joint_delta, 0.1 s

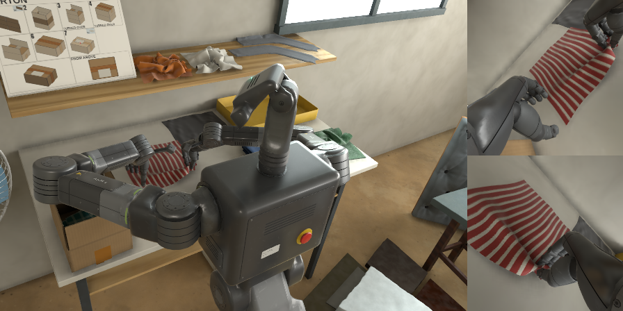R joints 66 30 -80 86 39 -60 52, 572 -96 830, 0 -1 -100, 98 21 0, 0, tips 14 35 125, 21 49 125, 4 49 126, -13 47 122, -28 49 110. L joints 87 39 -103 103 47 -57 69, 523 118 884, 0 0 -100, -98 21 0, 57, tips 15 -11 125, 21 -83 125, 4 -84 126, -13 -83 121, -28 -86 110. Torso joints 306. Base. Camera -507 483 1805, 65 -47 -60, -52 -85 10

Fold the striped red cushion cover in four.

R500500500501500499500500t502521493i499489495m500495497r500500500l500500500 L483478498462495522487501t500500500i500500500m500500500r500500500l500500500 B500500500
